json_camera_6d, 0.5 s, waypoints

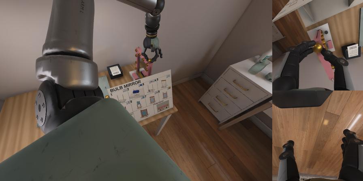R 263 922 700, 8 67 74, 73 -54 42, 126, tips 0 -79 143, 23 77 145, 0 78 144, -23 78 145. L 93 -215 699, 5 60 80, -100 -1 7, 18, tips 0 17 145, 23 -14 146, 0 -19 146, -23 -78 145. Base. Head 49 53. Camera 1486, 0 -60 -80
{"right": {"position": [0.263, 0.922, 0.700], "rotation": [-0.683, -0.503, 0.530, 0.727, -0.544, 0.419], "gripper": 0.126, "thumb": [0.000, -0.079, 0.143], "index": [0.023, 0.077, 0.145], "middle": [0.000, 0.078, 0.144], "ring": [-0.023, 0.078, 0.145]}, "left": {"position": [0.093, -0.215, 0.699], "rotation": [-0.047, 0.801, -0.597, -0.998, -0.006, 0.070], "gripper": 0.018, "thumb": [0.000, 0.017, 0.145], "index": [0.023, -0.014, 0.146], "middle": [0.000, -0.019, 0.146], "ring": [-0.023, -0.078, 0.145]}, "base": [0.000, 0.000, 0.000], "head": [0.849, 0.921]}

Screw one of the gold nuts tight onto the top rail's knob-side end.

{"right": {"position": [0.263, 0.922, 0.700], "rotation": [-0.683, -0.503, 0.531, 0.727, -0.545, 0.419], "gripper": 0.126, "thumb": [0.000, -0.080, 0.143], "index": [0.023, 0.077, 0.145], "middle": [0.000, 0.078, 0.144], "ring": [-0.023, 0.078, 0.145]}, "left": {"position": [0.101, -0.210, 0.696], "rotation": [-0.911, 0.335, -0.242, -0.412, -0.696, 0.588], "gripper": 0.003, "thumb": [0.000, 0.005, 0.140], "index": [0.023, -0.004, 0.142], "middle": [0.000, -0.007, 0.142], "ring": [-0.023, -0.078, 0.145]}, "base": [0.000, 0.000, 0.000], "head": [0.847, 0.921]}
